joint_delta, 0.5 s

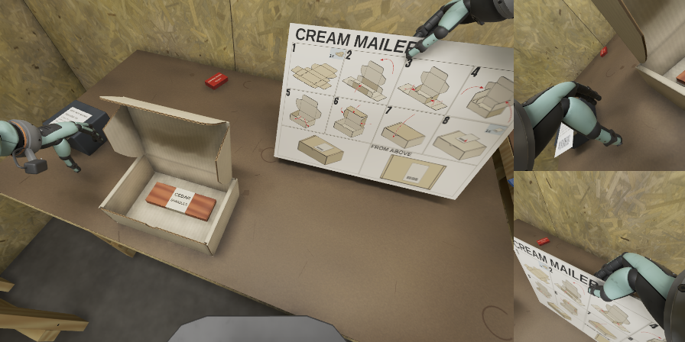R joints 67 71 -23 96 116 -102 98, 566 -262 1087, -7 58 -81, 93 -25 -27, 0, tips 13 32 104, 19 42 105, 4 41 105. L joints 21 84 -17 109 84 -51 31, 511 387 880, 9 -2 -100, -96 26 -10, 70, tips 13 2 105, 18 -80 106, 3 -80 106. Torso joints 200. Base. Head 0 45. Camera 165 0 1309, 57 0 -82, 0 -100 0

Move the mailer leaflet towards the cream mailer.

R611369410458417486591500t501520491i498490495m500491495 L498502502502501502500501t500500500i500500500m500500500 B500500500
